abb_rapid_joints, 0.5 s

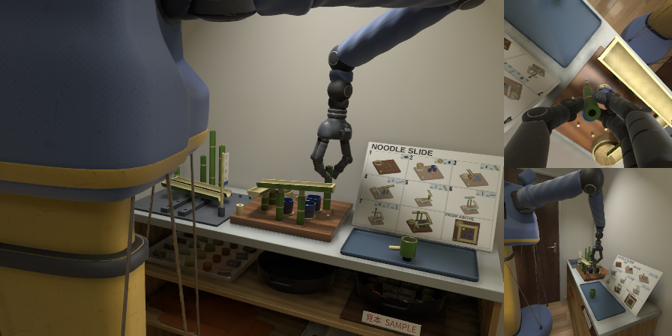R joints 103 60 -125 110 -66 1 21, 652 -434 987, -4 4 -100, -45 89 5, 9, tips 0 -16 175, 15 16 177, -15 15 177. Torso joints 871. Base. Camera -751 -500 1341, 94 22 -24, 23 -97 3
MoveAbsJ [103.2,59.7,-125.1,110.0,-65.7,1.2,21.2], vmax, fine, tool0;
g_MoveTo 8.8;
Set_thumb [0.0,-15.8,175.4];
Set_index [15.2,16.1,177.5];
Set_middle [-15.2,14.9,177.1];
Set_torso [871.2];
Set_base [0.0,0.0,0.0];

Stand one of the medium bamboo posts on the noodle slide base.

MoveAbsJ [102.9,60.4,-125.3,110.4,-65.5,0.6,20.8], vmax, fine, tool0;
g_MoveTo 0.0;
Set_thumb [0.0,5.1,165.4];
Set_index [15.2,-1.8,170.4];
Set_middle [-15.2,-0.9,170.2];
